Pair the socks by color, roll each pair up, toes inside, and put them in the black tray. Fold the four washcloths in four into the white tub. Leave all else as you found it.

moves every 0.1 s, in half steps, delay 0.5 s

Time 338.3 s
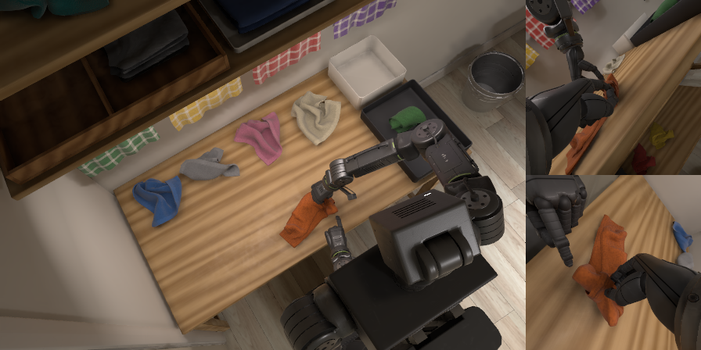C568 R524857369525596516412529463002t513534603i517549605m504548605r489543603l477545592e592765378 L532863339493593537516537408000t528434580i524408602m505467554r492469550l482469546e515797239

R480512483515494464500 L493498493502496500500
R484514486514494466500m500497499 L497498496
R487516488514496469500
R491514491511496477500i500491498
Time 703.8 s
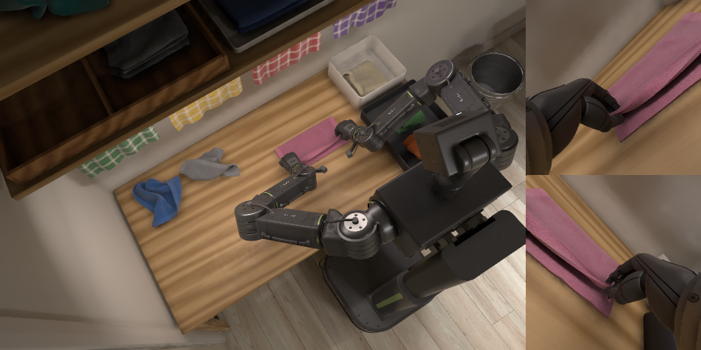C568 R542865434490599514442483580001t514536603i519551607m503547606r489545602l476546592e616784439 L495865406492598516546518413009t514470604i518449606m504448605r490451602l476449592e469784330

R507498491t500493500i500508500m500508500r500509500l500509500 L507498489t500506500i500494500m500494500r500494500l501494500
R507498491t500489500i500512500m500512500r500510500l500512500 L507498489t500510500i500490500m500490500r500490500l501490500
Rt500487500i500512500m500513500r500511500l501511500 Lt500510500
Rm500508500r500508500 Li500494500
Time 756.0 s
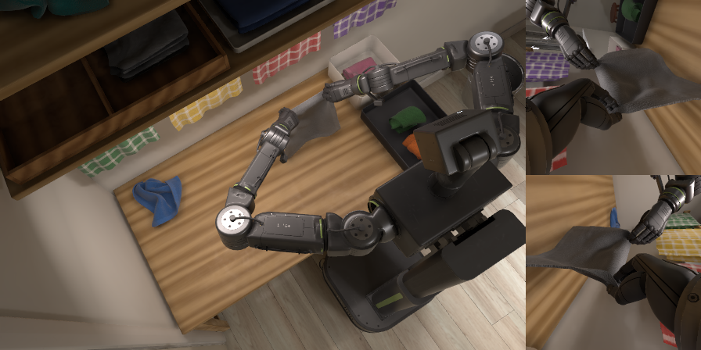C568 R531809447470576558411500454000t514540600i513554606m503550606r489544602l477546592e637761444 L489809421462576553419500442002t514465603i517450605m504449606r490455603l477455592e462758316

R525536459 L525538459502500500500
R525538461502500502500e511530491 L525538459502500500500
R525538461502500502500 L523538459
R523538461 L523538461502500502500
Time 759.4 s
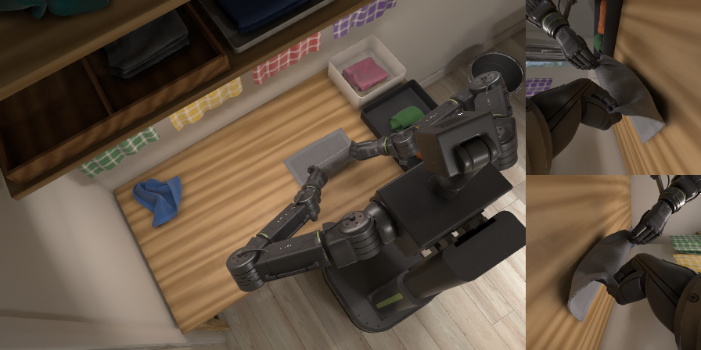C568 R553844410470576557412500453000t514540600i513554606m503550606r489544602l477546592e649792433 L512844385463576553418501442002t514465603i517450605m504449606r490455603l477455592e467779296

R476526549472498495500 L476524547482502480500
R474526549472498495500 L476526547482502480500
R474526549474498495500 L470526549482500482500
R476526545474498497500e455466519 L464524550484500484500e530432635
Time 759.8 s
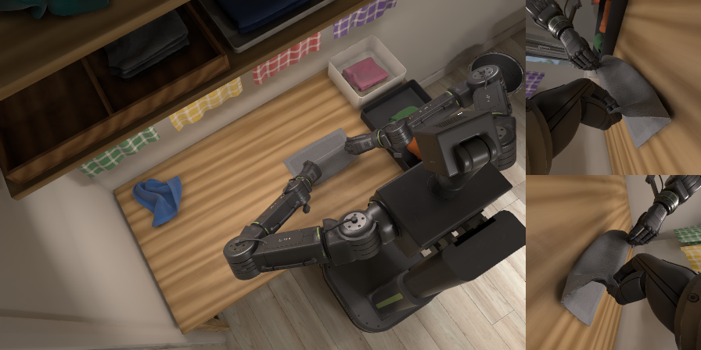C568 R550848416473584546412497453000t514540600i513554606m503550606r489544602l477546592e647787436 L508848391473585546417504445002t514465603i517450605m504449606r490456603l477455592e465776304

R476528543474498497500e400424526 L464526546482500484500e535466607
R477532541472498497500e362402521 L473530539480504481500e535500579
R481528542477498493500e348400507 L480532530478504483500e530518566
R485528538481500492500e378442493 L483534524480502485500e530528554
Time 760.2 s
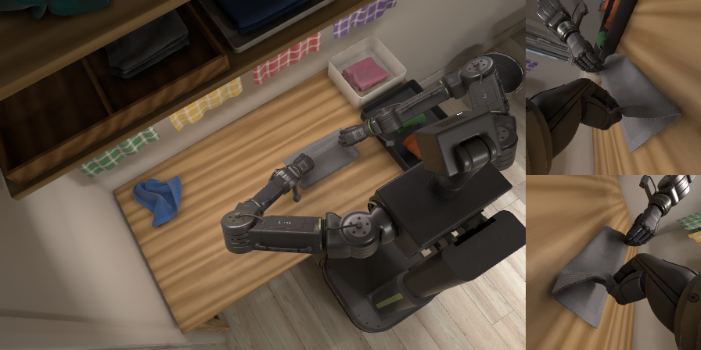C568 R546853423475591533412493453000t514540600i513554606m503550605r489544602l477546592e640781440 L505853398484591538416508446002t514465603i517450605m504449606r490456603l477455592e463767321

R491524527485500492500e421480488 L490530515483502488500e525530541
R498522514487498494500e455506490 L495522509487502492500e520526531
R501514504e477510493 L500514504493500495500e514516520
R502506500496500498500e488508497 L502506502e507510509
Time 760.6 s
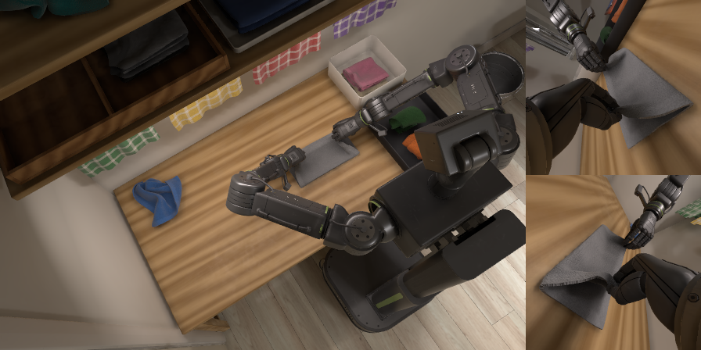C568 R540859430477596515413487453000t514540600i513554606m503550605r489544602l477546592e624770444 L499858407496596528417513445002t514465603i517450605m504449606r490456603l477455592e468759342

hold
hold
R502500498
hold
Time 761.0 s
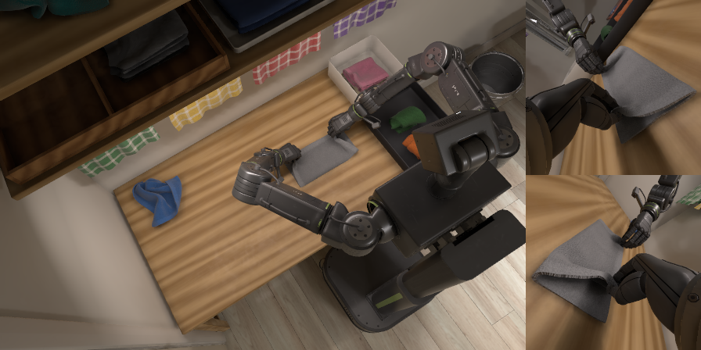C568 R538864436482598505412486454000t514540600i513554606m503550605r489544602l477546592e609764442 L496864411505598517417514446002t514465603i517450605m504449606r490456603l477455592e472764349

hold
hold
L500498500
hold
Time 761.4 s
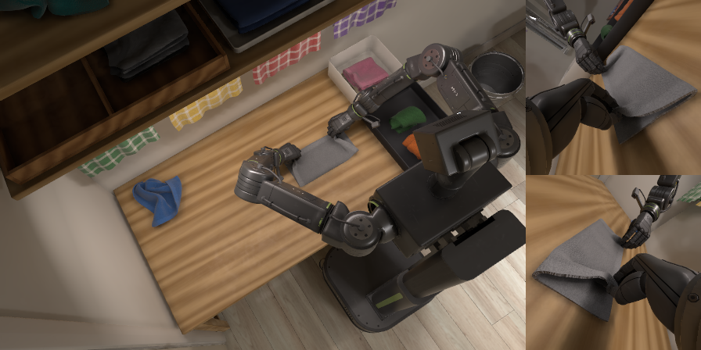C568 R538865436483598503412486454000t514540600i513554606m503550605r489544602l477546592e608765442 L496865411506599516418514445002t514465603i517450605m504449606r490456603l477455592e472765350

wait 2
R500498500 L502498502
R500500502 L500500504
R498500504e496506498 L497500506e502510502
R499500506t502520489i503479493e498508498 L497500506e500514500
R501500504500500500500t501513494i503482494m501493497r500502500l500502500e502506500 L496500501t500495498i500506498m500504498r500499500l500498500e500510496
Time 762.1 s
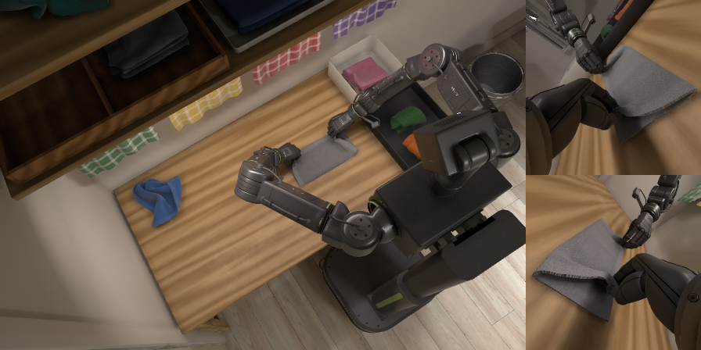C568 R538865436483598503412486454000t514540600i513554606m503550605r489544602l477546592e608765442 L496865411506599516418514445002t514465603i517450605m504449606r490456603l477455592e472765350

R506498503t499498501i504490497m501499499r500506500l500505500e504506500 L496498498t499503500i501502499m500501499r500495500l499494500e499506496
R508498501t498485504i504499499m500504500r500509500l500507500e508504501 L495498493t499511501i501496500m500496499r500493499l500490500e495508489
R510498503t497486504i503497499m500501500r500506500e508504501 L495498493t499508501i500498500m500498499r500493500l500493500
R510498503t497483502i502505499m500507499r500508500l500507500e508504501 L493498493t499512501i500493500m500493500r500491500l500492500
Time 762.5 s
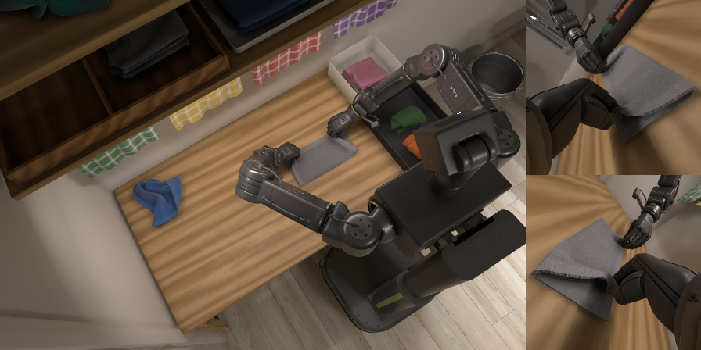C568 R538865437483598503412486454000t514540600i513554606m503550605r489544602l477546592e607765442 L496865412506599516418514445002t514465603i517450605m504449606r490456603l477455592e473765351

R510498503t499494501i501502500m500502500r500503500l500503500e508504501 L493498493t500505501i500497500m500497500r500495500l500496500
R510498501t500493500i500507500m500506500r500507500l500507500e508504501 L493498493t500507500i500493500m500494500r500492500l500493499e495508491
R510498501t501499499i499503500m500502500r500503500l500504500e508504501 L495498493t500502500i500497500m500498500r500497500l500497499e495508489
R510498501t500494500i499507500m500507500r500507500l500508500e508504501 L495498493t500506500i500493500m500494500r500493500l500493500e495510489
